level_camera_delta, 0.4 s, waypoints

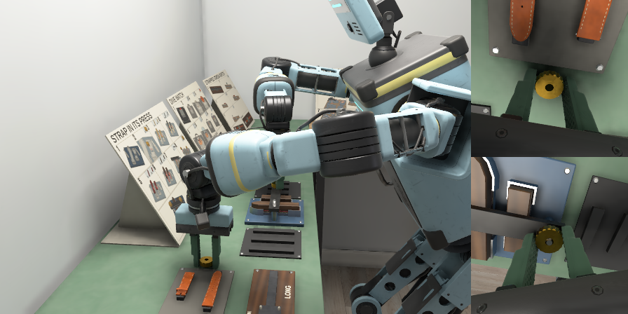R 107 434 1155, 0 100 0, -30 0 95, 29. L -71 488 833, 0 100 0, -98 0 19, 30. Base. Camera 500, -1 30 96, 100 2 0

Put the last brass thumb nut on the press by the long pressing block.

R500498500500501500517 L500498500500500500470 B500500500
